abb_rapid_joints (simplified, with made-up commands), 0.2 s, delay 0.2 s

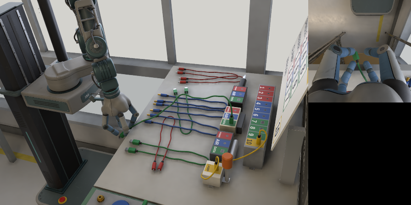R joints -50 101 23 121 -5 33 -93, 404 -129 851, 9 0 -100, 70 71 6, 40, tips 0 -31 158, 30 0 158, 0 28 157, -29 0 157. Torso joints 582. Base. Camera 953 -899 1634, -37 72 -59, 92 38 -12
MoveAbsJ [-49.9,100.8,22.8,120.8,-4.6,33.0,-93.5], v10, fine, tool0;
g_MoveTo 40.3;
Set_thumb [0.0,-30.9,157.6];
Set_index [30.2,0.0,157.5];
Set_middle [0.0,28.4,157.0];
Set_ring [-28.7,0.0,157.1];
Set_torso [581.6];
Set_base [0.0,0.0,0.0];

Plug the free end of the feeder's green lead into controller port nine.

MoveAbsJ [-49.8,100.9,20.7,120.9,-4.8,35.0,-93.5], v60, fine, tool0;
g_MoveTo 18.9;
Set_thumb [0.0,-18.3,152.5];
Set_index [10.7,0.0,149.7];
Set_middle [0.0,10.8,150.0];
Set_ring [-11.0,0.0,150.2];
Set_base [-0.1,0.0,0.0];
